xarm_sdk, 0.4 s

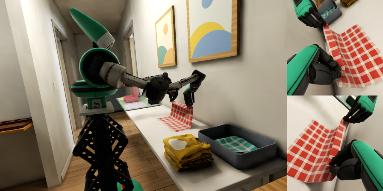R 574 -123 164, 0 -1 -100, 6 100 -1, 0, tips 15 42 124, 22 53 126, 3 49 126, -12 47 122, -27 49 109. L 573 120 163, 0 0 -100, -7 100 0, 0, tips 15 -41 125, 21 -53 126, 5 -49 127, -13 -47 122, -28 -49 109. Base. Camera 18 -945 408, 28 95 -16, 95 -29 -9
right.set_servo_cartesian([574.5, -123.1, 164.4, -179.3, 0.1, 176.3])
right.set_gripper_position(0)
right.move_thumb(14.8, 42.0, 124.4)
right.move_index(21.7, 52.5, 126.2)
right.move_middle(2.7, 48.7, 126.2)
right.move_ring(-12.5, 46.5, 122.0)
right.move_little(-27.2, 49.2, 109.4)
left.set_servo_cartesian([573.4, 120.3, 162.8, 180.0, 0.0, -176.0])
left.set_gripper_position(0)
left.move_thumb(14.9, -40.9, 124.6)
left.move_index(21.2, -52.7, 126.3)
left.move_middle(4.7, -48.9, 126.5)
left.move_ring(-13.0, -47.2, 121.7)
left.move_little(-28.0, -49.1, 108.7)
base.move(0.0, 0.0, 0.0)

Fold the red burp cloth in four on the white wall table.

right.set_servo_cartesian([589.0, -123.6, 132.3, -179.2, 0.3, 176.3])
right.move_thumb(20.9, 80.3, 101.6)
right.move_index(18.7, 29.4, 114.9)
right.move_middle(5.2, 35.9, 119.2)
right.move_ring(-12.5, 47.1, 122.0)
right.move_little(-27.1, 49.5, 109.4)
left.set_servo_cartesian([587.3, 120.8, 130.5, 179.5, 0.4, -176.0])
left.move_thumb(20.6, -79.8, 102.5)
left.move_index(18.9, -29.1, 115.0)
left.move_middle(4.7, -36.2, 119.2)
